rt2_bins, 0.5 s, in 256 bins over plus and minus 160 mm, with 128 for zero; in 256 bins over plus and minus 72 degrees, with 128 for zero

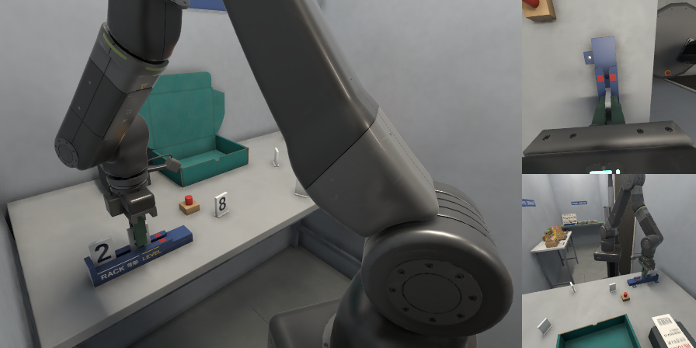R 415 325 55, 0 0 -100, -91 -42 0, 7. Camera -111 239 448, 85 -28 -45, -29 -96 4

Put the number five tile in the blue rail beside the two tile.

0 119 148 128 128 128 128 252
